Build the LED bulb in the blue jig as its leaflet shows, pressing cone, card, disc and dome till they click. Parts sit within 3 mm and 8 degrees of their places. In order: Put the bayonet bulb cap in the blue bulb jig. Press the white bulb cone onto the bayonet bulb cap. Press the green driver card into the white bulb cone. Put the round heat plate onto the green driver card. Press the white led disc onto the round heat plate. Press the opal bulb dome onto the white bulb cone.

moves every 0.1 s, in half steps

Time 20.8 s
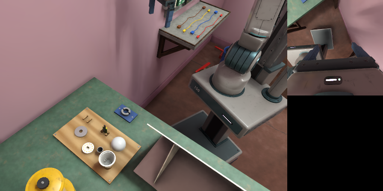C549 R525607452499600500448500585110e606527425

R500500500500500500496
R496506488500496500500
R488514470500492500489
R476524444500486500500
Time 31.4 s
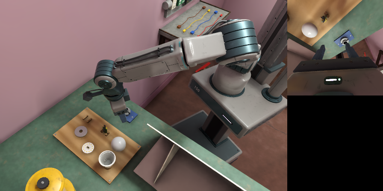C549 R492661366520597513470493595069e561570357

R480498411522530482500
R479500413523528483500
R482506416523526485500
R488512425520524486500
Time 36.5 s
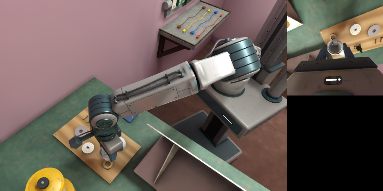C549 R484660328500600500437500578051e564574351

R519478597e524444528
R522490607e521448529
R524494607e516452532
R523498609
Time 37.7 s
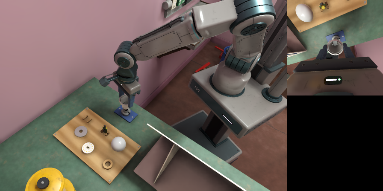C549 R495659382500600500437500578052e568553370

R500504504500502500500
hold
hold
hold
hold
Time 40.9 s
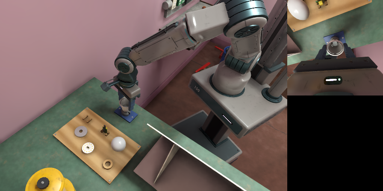C549 R495666383500600500434500575055e565555370

hold
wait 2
R500498500
hold
hold
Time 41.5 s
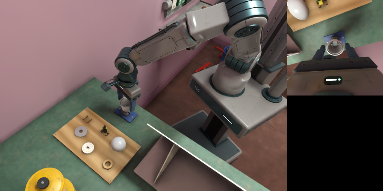C549 R495666383500600500434500575068e565555370

hold
R500484500
R499470497500498500489
R490466486500496500500
R479476471499492502480
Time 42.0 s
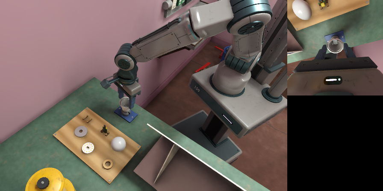C549 R495661382500600500433500575057e566553371

R462488447497488503500e494518483
R451496432497484503482
R444504421497484503500
R444508423497484503500
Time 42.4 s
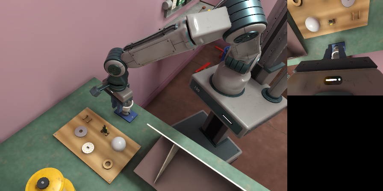C549 R487659372498600498427500569020e563558367

R451512432496486505500
R460514447499486504500
R474516462499490504500
R484516479
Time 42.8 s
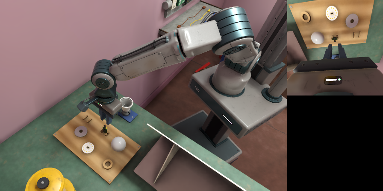C549 R478662359496600497421499561020e558565364

R492510493497498501500
hold
R500500500
hold
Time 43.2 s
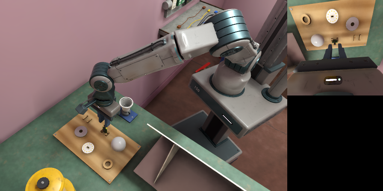C549 R476663357496600496420499560020e557566364

hold
R500500500
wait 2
R500516500
R500530500e496516488
R500538500
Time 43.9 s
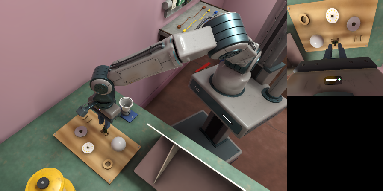C549 R476667357496600496420499560020e557567363

R500530500
R499518502
hold
hold
R501498498500500500480
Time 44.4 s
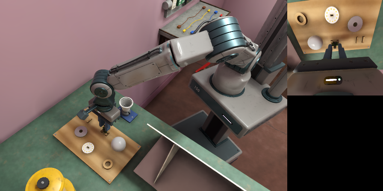C549 R476671357496600496420499560020e555570362

hold
R500500500
hold
hold
hold
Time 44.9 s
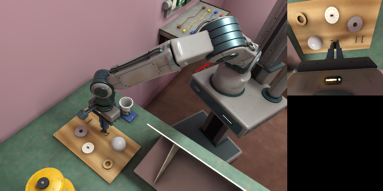C549 R476670357496600496420499560007e555570362

hold
hold
R502480501
R506460507
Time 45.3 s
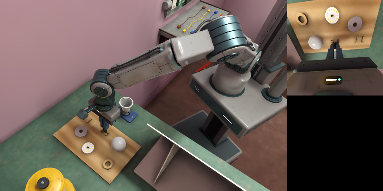C549 R476668357496600496420499560007e556569362

R518440526498500495500
R530434545497500490500
R537430561496500488500
R545430568496500488500
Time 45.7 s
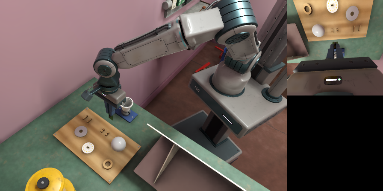C549 R483655366501600493420505560007e560559369

R545436573496500488500e526450544
R545446573496500488500e524458539
R541476562498500489500
R532506551497500490500
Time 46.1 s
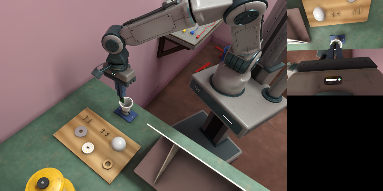C549 R491646379508599491421512560007e565550377

R521540534497500490500
R514556520499500491500
R507554509498498493500
R503538503
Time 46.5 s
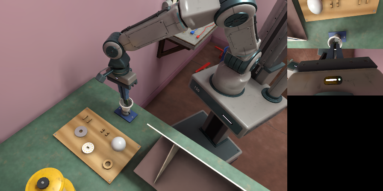C549 R494657384514598489421518559007e560553378

R502520501
hold
hold
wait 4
R500500500
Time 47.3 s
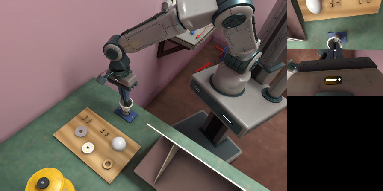C549 R494658384514598489421518559007e559554378

R500504500
R500506500
R499508502
R500508500
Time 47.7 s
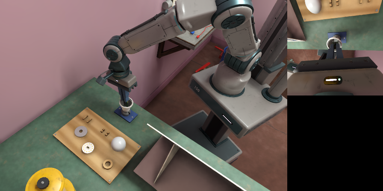C549 R494659384514598489421518559007e559554378

R502508501
R500506500
R497506503
hold
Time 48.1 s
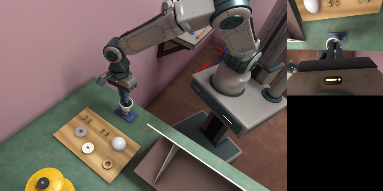C549 R494661384514598489421518559007e558555378

R497506501502500501500
R501504498503500503500
R503504497506500507500
R505502498505500508500
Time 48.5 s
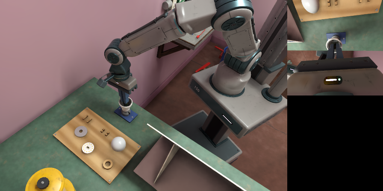C549 R494662384511599492421514559007e559555377

R504502500507500509500
R503502499507500509500
R503500499507500509500
R503502497507500509500e520498482
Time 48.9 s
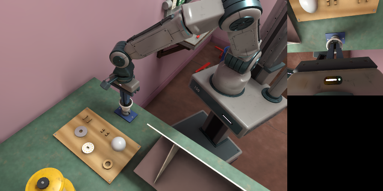C549 R495662383506600496420507559007e562553375

R505502498507500509500
R503504497506500507500
R503508499
R500512500
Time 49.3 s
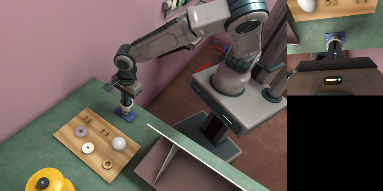C549 R495663383501600500420501560007e565553372

R500512500
R500510500
hold
R500510500
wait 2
R502504501
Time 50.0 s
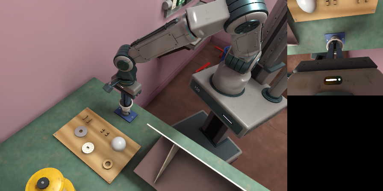C549 R495664383501600499420501560007e564554372

R502500501500500500510
R500500500500500500508
hold
hold
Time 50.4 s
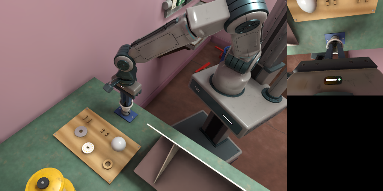C549 R495664383501600499420501560015e565553372

hold
hold
R500482500
R496466499500498500509
R478470485500494500500
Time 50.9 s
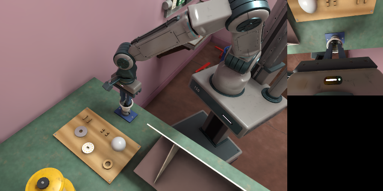C549 R495660383501600499420501560024e566552373

R455490472500488500515
R430512454500480500500e457546477
R414524446500474500516
R407532439500472500500
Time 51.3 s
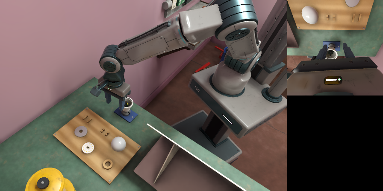C549 R483661375501600500413501549055e558560370

R403534440499472502509
R403534440499472502500
R405536441499474502500e431596495
R415536447499476502500e438594500
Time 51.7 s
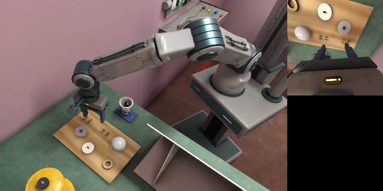C549 R465666364501600501406501534064e544577369

R430534454497478501500e446588507
R452530469497484501500
R470526482499490502500
R486514492
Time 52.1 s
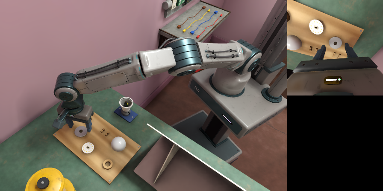C549 R453673357501600500402501521064e536592370

hold
hold
hold
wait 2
R500500500
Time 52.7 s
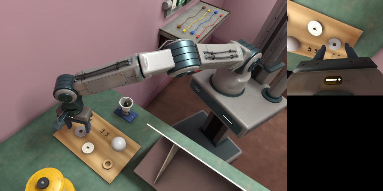C549 R452674356500600500402500520064e535592370

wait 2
R504510501
R506520502
R504524501
R502520501
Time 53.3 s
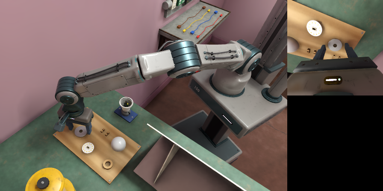C549 R452677356500600500402500520064e535593370

hold
R500504500
hold
R500500500500500500469
hold
